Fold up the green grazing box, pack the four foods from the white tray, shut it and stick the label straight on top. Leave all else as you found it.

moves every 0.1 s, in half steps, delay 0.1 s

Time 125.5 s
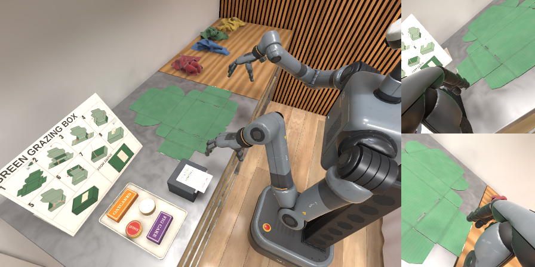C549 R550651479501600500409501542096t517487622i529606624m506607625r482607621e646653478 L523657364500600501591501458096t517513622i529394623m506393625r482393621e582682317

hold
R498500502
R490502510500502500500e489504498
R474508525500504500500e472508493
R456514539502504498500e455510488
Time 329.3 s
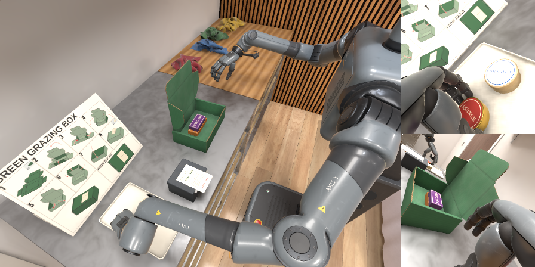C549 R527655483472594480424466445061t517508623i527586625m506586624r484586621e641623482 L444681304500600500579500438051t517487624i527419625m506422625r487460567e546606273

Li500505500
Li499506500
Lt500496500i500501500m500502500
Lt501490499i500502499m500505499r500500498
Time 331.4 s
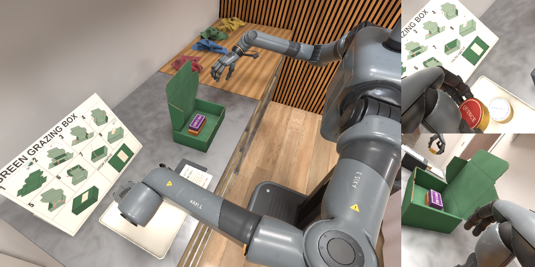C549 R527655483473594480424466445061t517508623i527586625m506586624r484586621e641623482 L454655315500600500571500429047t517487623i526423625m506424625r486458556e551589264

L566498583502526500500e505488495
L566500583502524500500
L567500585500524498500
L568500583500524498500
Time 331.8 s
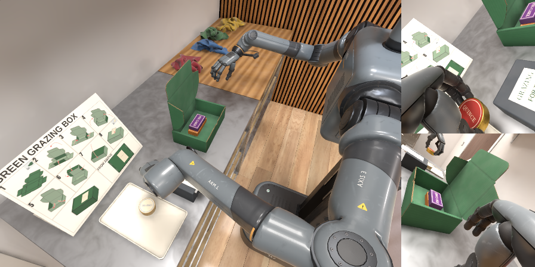C549 R527655483473594480424466445061t517508623i527586625m506586624r484586621e641623482 L468655333499600500557500418047t517487623i526424625m506424625r486458556e552586263

L566498583502526500500
L569498585502526500500
L569500585500524500500
L564500584500524500500
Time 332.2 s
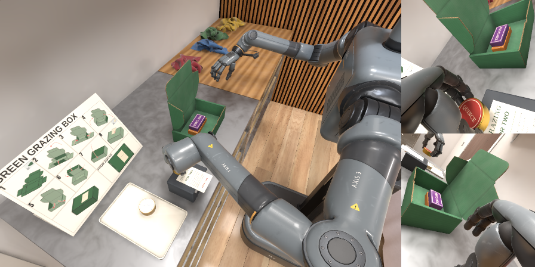C549 R527655483472594480424466445061t517508623i527586625m506586624r484586621e641623482 L483654351500600500540500408047t517487623i526424625m506424625r486458556e551589264

L563500586502526498500
L557502589502526498500
L550504594500528500500
L541506598500528500500
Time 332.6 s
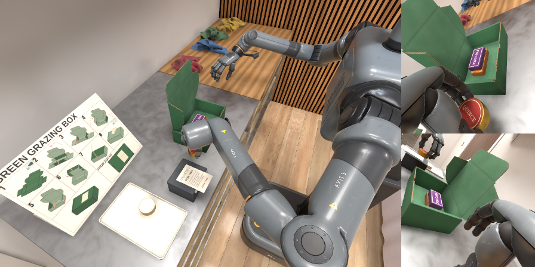C549 R527655483472594480424466445061t517508623i527586625m506586624r484586621e641623482 L496655370500600500523500403047t517487623i526424625m506424625r486458556e546598270

L533508602500530500500
L528512605500530500500
L523514602502528500500
L516530595502520500500
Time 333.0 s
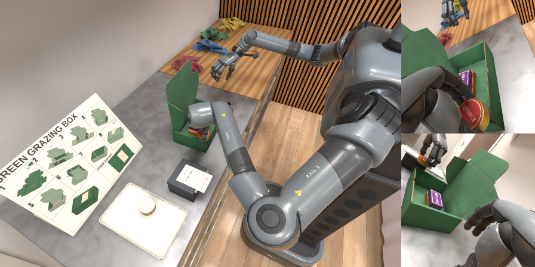C549 R527655483473594480424466445061t517508623i527586625m506586624r484586621e641623482 L503657392500600499501499400047t517487623i526424625m506424625r486458556e536609285

L507550580500510500500
L501576547
L499594514
L500588498
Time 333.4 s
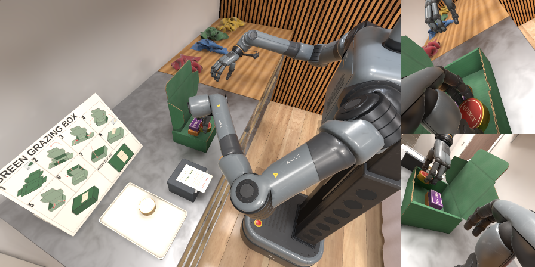C549 R527655483472594480424466445061t517508623i527586625m506586624r484586621e641623482 L505667409500600499490499400047t517487623i526424625m506424625r486458556e532616302

L499568494
L499536496
L502514498
hold
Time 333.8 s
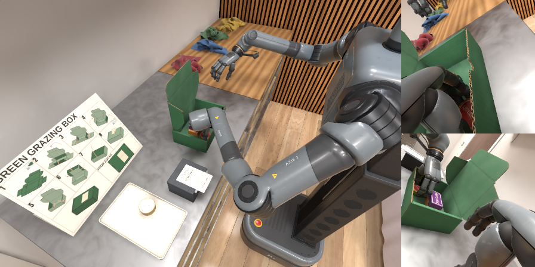C549 R527655483472594480424466445061t517508623i527586625m506586624r484586621e641623482 L505681408500600500491500400047t517487623i526424625m506424624r486458556e535621303

hold
L500502498500500500500t501489499i500505499m500505499
Lt500496500i500502500m500502500
Lt500501500i500499500m500499500
Lt500501500i500499500m500499500
Lt500502500i500498500m500498500
Lt500502500i500497500m500498500
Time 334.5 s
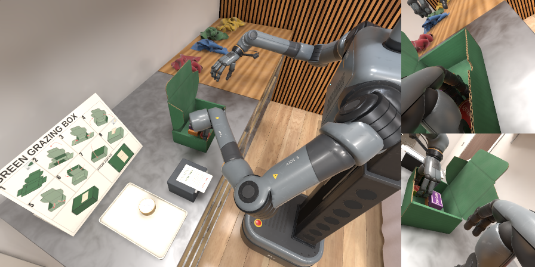C549 R527655483472594480424466445061t517508623i527586625m506586624r484586621e641623482 L505681408500600500491500400051t516489623i526422625m506422625r486458556e535622303

Lt500505500i501493500m500493500r500501502
Lt500508500i501490500m500489500
Lt500505500r500502508
Lm500495500
Lr500501507
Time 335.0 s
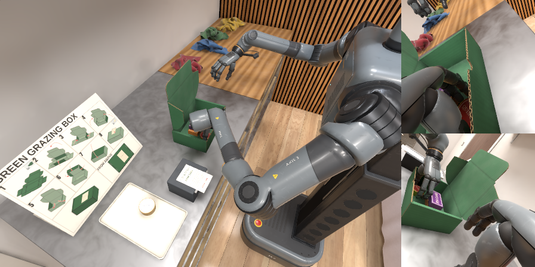C549 R527655483472594480424466445061t517508623i527586625m506586624r484586621e641623482 L505681408500600500491500400068t516496623i527412625m506412625r487460561e535622303

Lr500500507
L500496502r500499507
L500464502r500499507
L498428500r500499504
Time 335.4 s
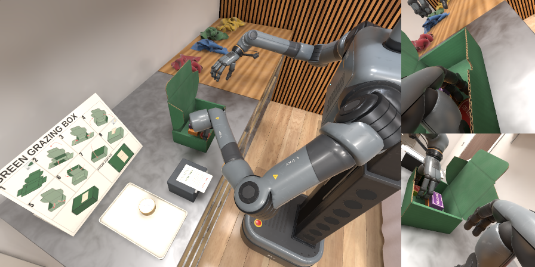C549 R527655483472594480424466445061t517508623i527586625m506586624r484586621e641623482 L505681408500600500491500400068t516496623i527412625m506411625r487460568e535622303

L499406494r500500498
L501404482r500500495
L499424449500496500500
L493452416500492500500
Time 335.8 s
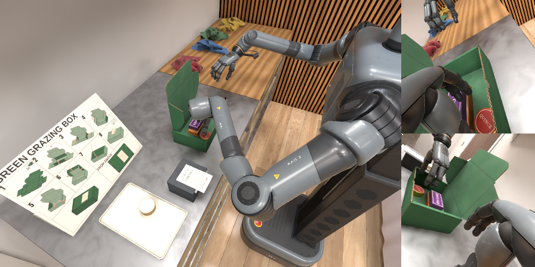C549 R527655483472594480424466445061t517508623i527586625m506586624r484586621e641623482 L505663407499600500491500400068t516496623i527412625m506411625r487460569e532615299

L485474397500486498500e528454411
L478484394500484498500
L471490396500482498500
L465492401500482498500
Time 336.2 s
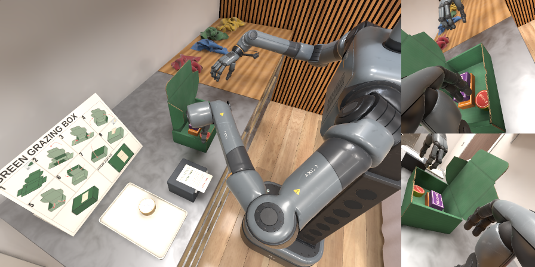C549 R527655483472594480424466445061t517508623i527586625m506586624r484586621e641623482 L502656387499600500500500400068t516496623i527411625m506411625r487460567e538606282

L454494405500482500500
L444500409498484500500
L435504414498486500500
L428506418500488500500
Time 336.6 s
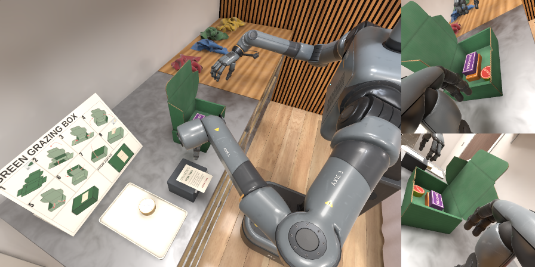C549 R527655483472594480424466445061t517508623i527586625m506586624r484586621e641623482 L493655366500600500513500401068t516496623i527411625m506411625r487460567e545596270

L427506422500488500500
L427508422498486500500
L427508422498486500500
L429508422500488500500
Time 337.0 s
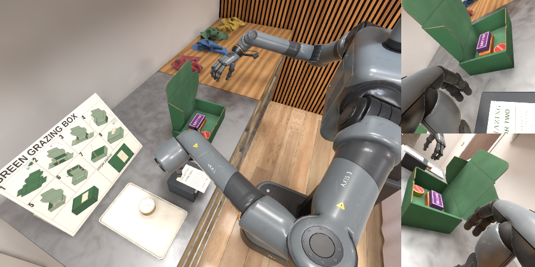C549 R527655483472594480424466445061t517508623i527586625m506586624r484586621e641623482 L478656349500600500523500403068t516496623i527411625m506411625r487460567e547593267

L429506422500488500500
L427506422498486500500e486506513
L427506422498486500500e481506518
L434506429500488500500
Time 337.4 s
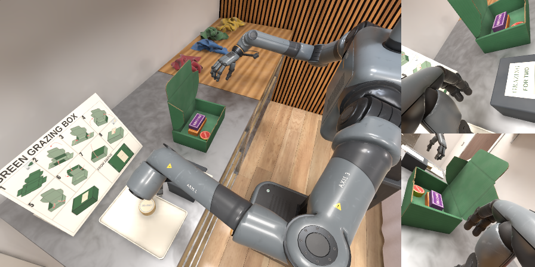C549 R527655483472594480424466445061t517508623i527586625m506586624r484586621e641623482 L462658332500600500532500405068t516496623i527411625m506411625r487460567e545595269

L459506457
L487502484
hold
hold
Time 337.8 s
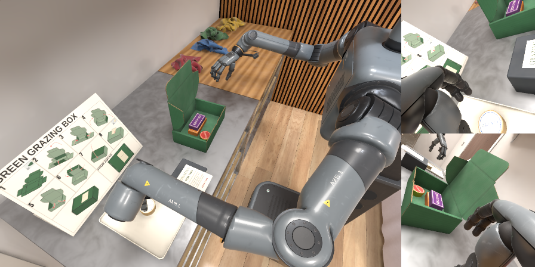C549 R527655483473594480424466445061t517508623i527586625m506586624r484586621e641623482 L452659322500600501537501407068t516496623i527411625m506411625r487460567e542597273

hold
hold
L498502500
hold
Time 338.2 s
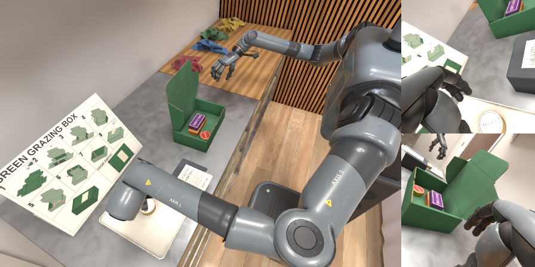C549 R527655483472594480424466445061t517508623i527586625m506586624r484586621e641623482 L453659322500600500537500407068t516496623i527411625m506411625r487460567e542597272

hold
hold
L498536502498498500500t501503500i500496500m500496500
L494570503
